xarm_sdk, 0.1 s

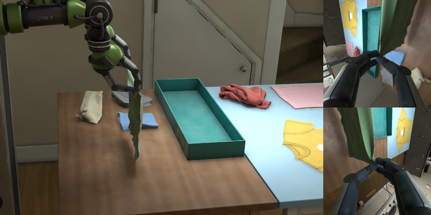R 311 -220 277, 67 0 -74, 74 1 67, 0, tips 0 -8 146, 12 5 147, -12 4 147. L 310 6 276, 67 0 -75, -75 0 -67, 0, tips 0 7 145, 12 -5 147, -12 -5 146. Base. Camera 127 -1543 788, 18 90 -39, 98 -18 4
right.set_servo_cartesian([311.0, -219.9, 276.9, 138.1, 0.1, 90.3])
right.set_gripper_position(0)
right.move_thumb(0.0, -7.7, 146.1)
right.move_index(11.5, 4.5, 147.4)
right.move_middle(-11.5, 4.2, 146.5)
left.set_servo_cartesian([310.4, 6.1, 276.2, -138.2, -0.1, -89.7])
left.set_gripper_position(0)
left.move_thumb(0.0, 6.7, 145.0)
left.move_index(11.5, -4.8, 146.6)
left.move_middle(-11.5, -4.8, 146.4)
base.move(0.0, 0.0, 0.0)

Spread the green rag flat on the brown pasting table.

right.set_servo_cartesian([291.3, -219.0, 276.4, 140.0, -0.1, 90.3])
right.move_thumb(0.0, 8.0, 139.0)
right.move_index(11.5, -7.9, 141.8)
right.move_middle(-11.5, -5.7, 142.5)
left.set_servo_cartesian([290.7, 7.0, 275.8, -139.7, -0.2, -89.7])
left.set_gripper_position(3)
left.move_thumb(0.0, -6.0, 139.0)
left.move_index(11.5, 6.1, 142.0)
left.move_middle(-11.5, 4.3, 142.2)
base.move(-0.1, 0.0, 0.0)
